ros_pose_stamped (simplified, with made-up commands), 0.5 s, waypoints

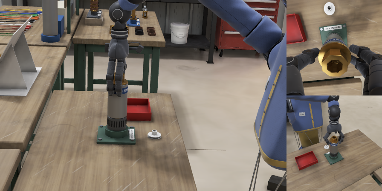R 709 120 198, 0 0 -100, 6 100 0, 73, tips 0 -48 176, 15 47 178, -15 47 178. Camera 491 1727 750, 7 -94 -34, -99 -9 5
pose: {position: {x: 0.7091, y: 0.1195, z: 0.1984}, orientation: {x: -0.028, y: -1.000, z: -0.002, w: 0.001}}
gripper: {position: 0.0729}
thumb: {thumb_x: 0.0000, thumb_y: -0.0482, thumb_z: 0.1762}
index: {index_x: 0.0152, index_y: 0.0473, index_z: 0.1781}
middle: {middle_x: -0.0152, middle_y: 0.0472, middle_z: 0.1781}

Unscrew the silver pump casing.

pose: {position: {x: 0.7082, y: 0.1196, z: 0.1974}, orientation: {x: -0.238, y: -0.971, z: 0.000, w: 0.002}}
gripper: {position: 0.0639}
thumb: {thumb_x: 0.0000, thumb_y: -0.0448, thumb_z: 0.1763}
index: {index_x: 0.0152, index_y: 0.0398, index_z: 0.1781}
middle: {middle_x: -0.0152, middle_y: 0.0422, middle_z: 0.1781}
